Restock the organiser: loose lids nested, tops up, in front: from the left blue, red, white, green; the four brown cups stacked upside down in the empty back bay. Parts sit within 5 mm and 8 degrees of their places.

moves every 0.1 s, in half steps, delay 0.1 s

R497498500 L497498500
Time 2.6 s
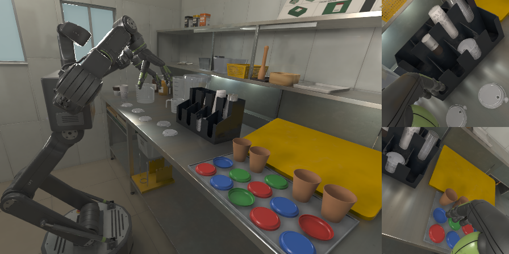C521 R461532458500600500593500536096t515488623i521606624m504606625r487607622l472604602e424524387 L439555555499600500407499464096t515512623i521394624m504394625r487393622l472396602e379524613

Lm500502500
Li498500500m500519499r500511501l500502501
Li496500500m500544485r500542494l502524507
Li495500500m502554462r502563467l506554496
Lm502540457r503550448l507560468
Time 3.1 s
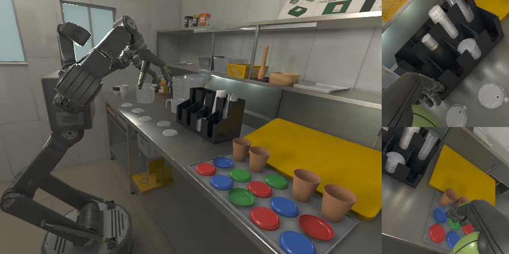C521 R461532458499600500593501536096t515488623i521606624m504606625r487607622l472604602e424524387 L439555555499600500407499464080t515512623i517394624m504440608r488439613l474425609e379524613

Li498500500m502517470l505537455
Ll501510465
Lm500501494l500500486
Lm500500495r500499495l500499494
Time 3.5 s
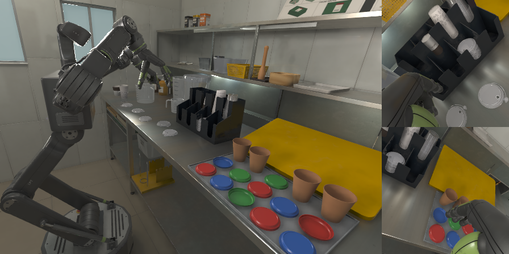C521 R461532458499600500593501536096t515488623i521606624m504606625r487607622l472604602e424524386 L439555555499600500407499464072t515512623i515395624m506457578r490461570l478462563e379524613

Rm500498500
Ri498500500m500481499r500489501l500498501 Lr500500498
Ri496500500m500456485r500458494l502476507 Lr500500499
Ri495500500m502445462r502437467l506446496
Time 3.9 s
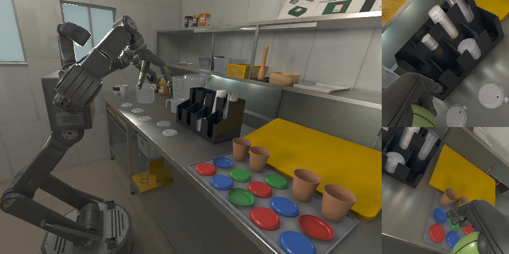C521 R461532458499600500593501536091t515488623i519605624m504583622r487589622l472597606e424524386 L439555555499600500407499464072t515512623i515394624m506457574r490460567l479461560e379524613

Rm502460457r503451448l507440468
Ri498500500m502484470l505463455
Rm501496487l501490465
Rm500499494l500500486
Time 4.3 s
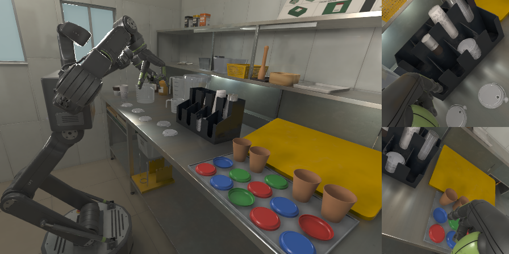C521 R461532458499600500593501536072t515488623i516605624m506544580r490540572l479538570e424524387 L439555555499600500407499464072t515512623i515394624m506457574r490460566l479461560e379524613

Rm500500496r500500495l500501494
R498502503502502501500m500500497 L491498511503498500500
R502508504503506505500 L486496524507498501500
R505520507508510512500 L477494548516496502500
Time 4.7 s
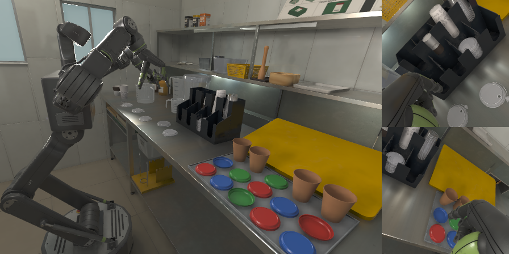C521 R462533459498600501594502534072t515488623i515606624m506543575r490540566l479539560e424525387 L438555557499600502407500464072t515512623i515394624m506457574r490460566l479461560e378524614

R510532510513516518500 L467492573526494506500e459488516
R514540511517520524500 L459492590529494508500e441482519
R514544511517522527500 L455492597528496512500e431484522
R513546513517522527500 L456492600524500514500e426492522
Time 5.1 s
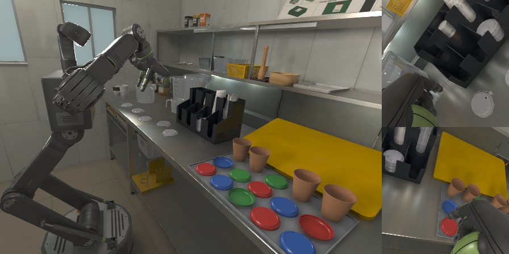C521 R465541461482597514596514522072t515488623i515606624m506543574r490540566l479539560e425528386 L430553576493597521408502460072t515512623i515394624m506457574r490460566l479461560e366521618

R512548514517522527500 L456492603520502516500e426504522
R512548514517522527500 L454494602515504517500
R509546515517522527500 L452494602510506516500
R506546515517522527500 L452492602503506512500
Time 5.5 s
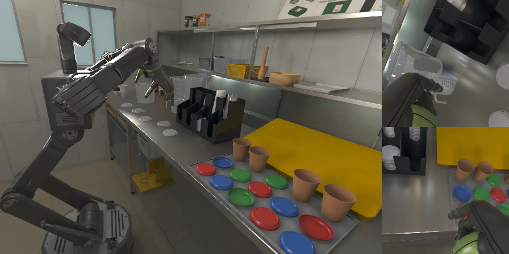C521 R467552465467590530594532509072t515488623i515606624m506543574r490540566l479539560e426532386 L421552599483593533407496463072t515512623i515394624m506457574r490460566l479461560e351525624

R503544515516524528500 L450492604495506509500
R503542515516524528500 L450492604489506501500
R502542517517524527500 L448492604484506495500
R499540517516524525500 L449492602484508488500
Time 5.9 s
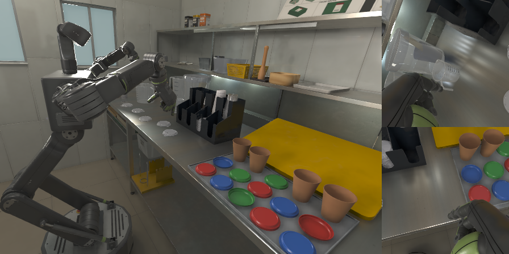C521 R468561469457577547586550498072t515488623i515606624m506543574r490540566l479539560e427536385 L411551621482595526406491468072t515512623i515394624m506457574r490460566l479461560e333536627

R498536516514522527500 L451492597484508482500
R499536517516522528500 L459492580487506482500
R499534517517524527500 L472494557491504485500
R499532517516524525500 L486496530498502490500
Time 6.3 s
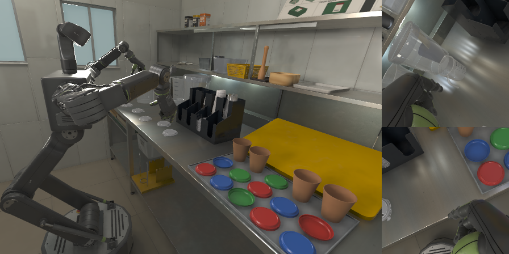C521 R468569474452561563574567491072t515488623i515606624m506543574r490540566l479539560e427540384 L403550639495598517404499473072t515512623i515394624m506457574r490460566l479461560e320545626

R498530516514524527500 L495498509
R496526517516524528500
R498524519516524528500e498502499
R498522519514524527500e500502500
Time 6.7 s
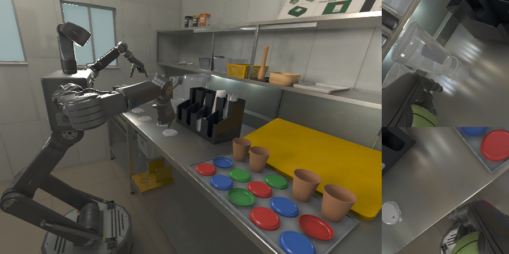C521 R468574479454543578556582488072t515488623i515606624m506543574r490540566l479539560e427542384 L403550640497599517404501473072t515512623i515394624m506457574r490460566l479461560e319546626

R498518519516524525500 L498498499
R496518517516524525500
R498514519514524527500
R501512518516524528500
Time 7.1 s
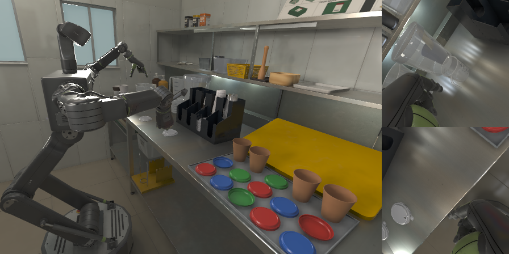C521 R468578484463525589537592489072t515488623i515606624m506543574r490540566l479539560e427544384 L403550640496599517404501473072t515512623i515394624m506457574r490460566l479461560e319546626

R501510518516524528500
R502508517514524527500
R503506515514524527500
R503504515516524525500
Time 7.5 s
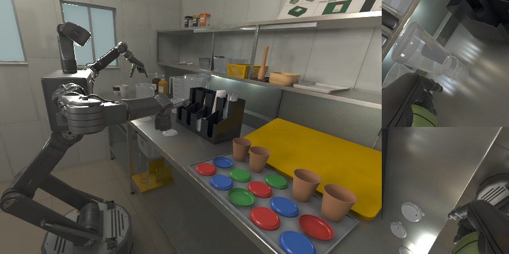C521 R469579488476508597516599496072t515488623i515606624m506543574r490540566l479539560e427545383 L403550640496599517404501473072t515512623i515394624m506457574r490460566l479461560e319546626

R503504515516524525500
R506502515514524527500
R507500513514524527500
R508498512514526527500
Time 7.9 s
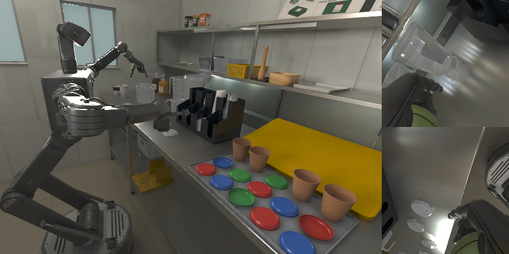C521 R471579492494494600497600506072t515488623i515606624m506543574r490540566l479539560e427547383 L403550640496599517404501473072t515512623i515394624m506457574r490460566l479461560e319546626

R510500510514526527500
R511498509514524527500
R512496507514524527500
R514496508514524527500
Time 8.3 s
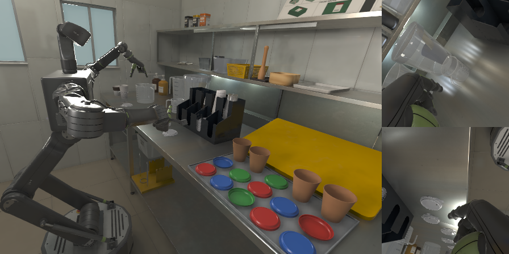C521 R475579494515484598480596519072t515488623i515606624m506543574r490540566l479539560e427548383 L403550640496599517404501473072t515512623i515394624m506457574r490460566l479461560e319546626

R515496507514526527500
R516496505514526527500
R515496504514524527500
R516496502514524527500
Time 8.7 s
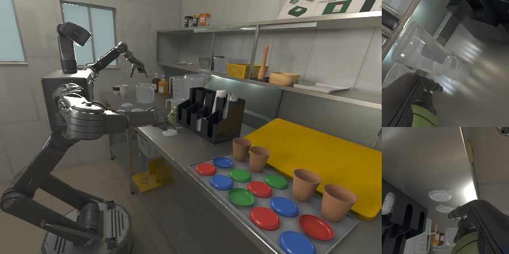C521 R479578495534479592467589532072t515488623i515606624m506543574r490540566l479539560e427549383 L403550640496599517404501473072t515512623i515394624m506457574r490460566l479461560e319546626

R517496501514524527500
R517496501513526526500
R516498500513526526500
R517498498514524527500
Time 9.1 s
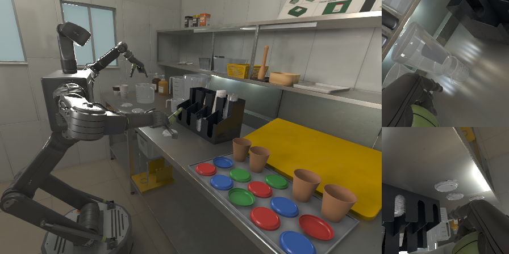C521 R484578496554479581458577548072t515488623i515606624m506543574r490540566l479539560e427550383 L403550640496599517404501473072t515512623i515394624m506457574r490460566l479461560e319546626

R518498497513524528500
R518498494513524528500
R518498494513526526500
R515500494513526526500
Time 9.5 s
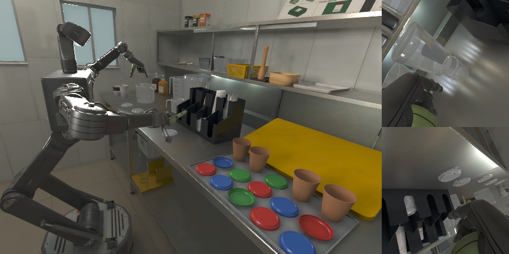C521 R489578494574485566454561565072t515488623i515606624m506543574r490540566l479539560e428549384 L403550640496599517404501473072t515512623i515394624m506457574r490460566l479461560e319546626

R515498494513524528500
R515498491513524528500
R515500491512526527500
R513502490512526527500
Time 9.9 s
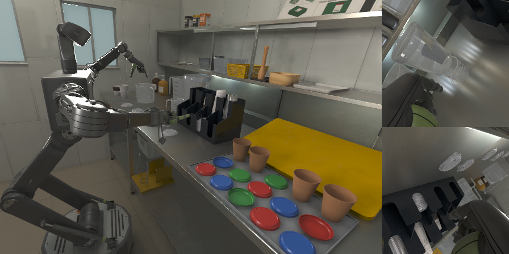C521 R493579492587496550457545578072t515488623i515606624m506543574r490540566l479539560e429547385 L403550640496599517404501473072t515512623i515394624m506457574r490460566l479461560e319546626

R512502489513524526500
R512502489514524527500e503504502
R509502489513524528500e505502507
R507502488512526527500
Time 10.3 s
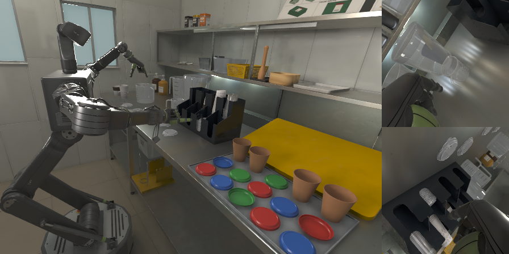C521 R496580490593509535464530588072t515488623i515606624m506543574r490540566l479539560e429547385 L403550640496599517404501473072t515512623i515394624m506457574r490460566l479461560e319546626

R507500488512526527500
R505500491509518520500
hold
R498498499502502501500
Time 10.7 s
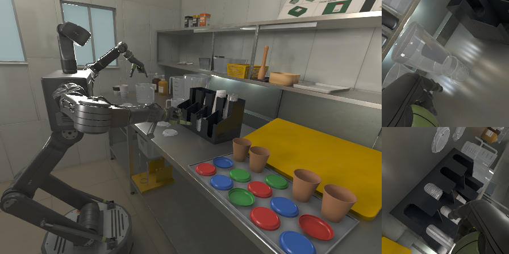C521 R497581487595522522474518595072t515488623i515606624m506543574r490540566l479539560e430546386 L403550640496599517404501473072t515512623i515394624m506457574r490460566l479461560e319546626

hold
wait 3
R500498497 L498496496
hold
hold
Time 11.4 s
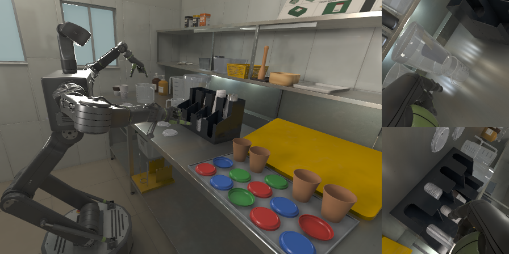C521 R497581488595522522474518595072t515488623i515606624m506543574r490540566l479539560e430546386 L403550640496599517404501473072t515512623i515394624m506457574r490460566l479461560e319546626

R500498497500502503500
R501500493504510511500 L501496498
R500500490509520520500 L501496498499498502500
R500500490512524527500
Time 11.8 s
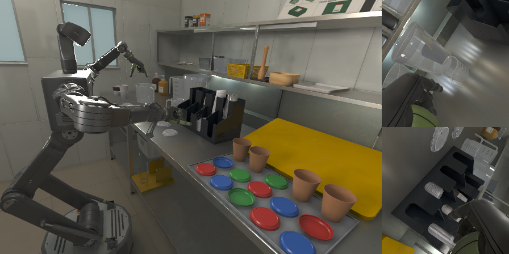C521 R497581486595527517478514597072t515488623i515606624m506543574r490540566l479539560e431546386 L403549640496599517404501473072t515512623i515394624m506457574r490460566l479461560e320546626

R500500490513524528500 L500498497502500501500
R499500489512526527500
R496498489512526527500
R493494489512526527500
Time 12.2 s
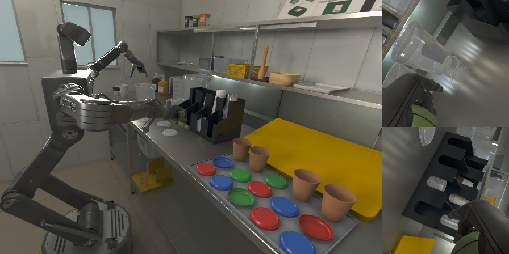C521 R497582484589545503495502600072t515488623i515606624m506543574r490540566l479539560e432544388 L403549640495598517404500472072t515512623i515394624m506457574r490460566l479461560e320545626

R492494491512526527500
R488492493512526527500
R488490493512526527500
R487488494512526527500e507478511
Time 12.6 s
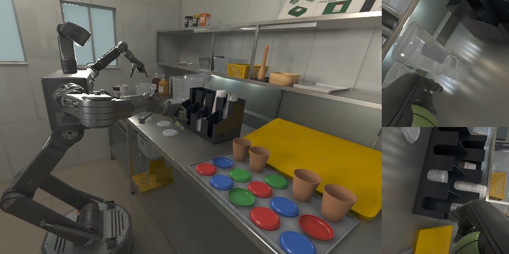C521 R495582482578562493515494599072t515488623i515606624m506543574r490540566l479539560e434541389 L403549640495598517404500472072t515512623i515394624m506457574r490460566l479461560e320545626

R484486495512526527500
R481482495512526527500
R478478498510526526500
R477474500510526526500
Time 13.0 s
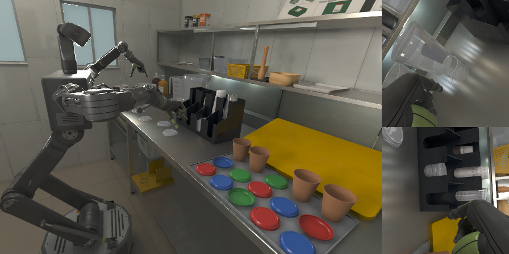C521 R491579481561578486535490593072t515488623i515606624m506543574r490540566l479539560e435537392 L403549640495598517404500472072t515512623i515394624m506457574r490460566l479461560e320546626

R474470500512526527500
R470464502513526526500
R466460504511528524500
R464454507510528526500
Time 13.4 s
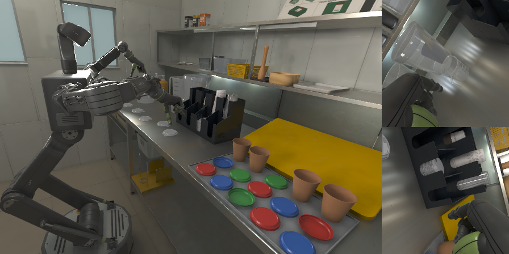C521 R484573482542589483554490583072t515488623i515606624m506543574r490540566l479539560e436532395 L403549640495598517404500472072t515512623i515394624m506457574r490460566l479461560e320546626

R460448509510526526500
R456444511510524526500e501458521
R456444511510522523500
R465454508508518519500
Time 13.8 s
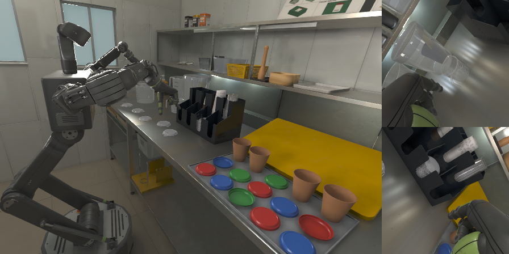C521 R475564484523596484569495573072t515488623i515606624m506543574r490540566l479539560e437526398 L403549640495598517404500472072t515512623i515394624m506457574r490460566l479461560e320546626

R475470506506512512500
R487482500
R494494498500502503500
R500498497
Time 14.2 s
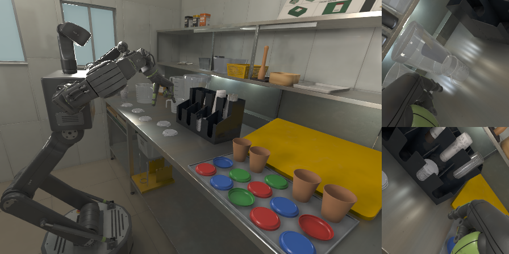C521 R469557486512598487575499566072t515488623i515606624m506543574r490540566l479539560e437522400 L403549640495598517404500472072t515512623i515394624m506457574r490460566l479461560e320546626

R501500498500500500500
R500500497
B504495503
B511486509
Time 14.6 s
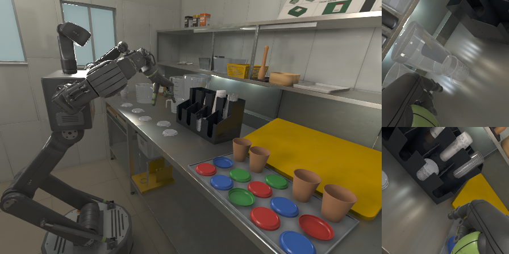C521 R469557486512598487576499565072t515488623i515606624m506543574r490540566l479539560e438522400 L403549640495598517404500472072t515512623i515394624m506457574r490460566l479461560e320545625

R504500495 L504498495500500500500 B519476515
B527467520
B533459524
B538454528
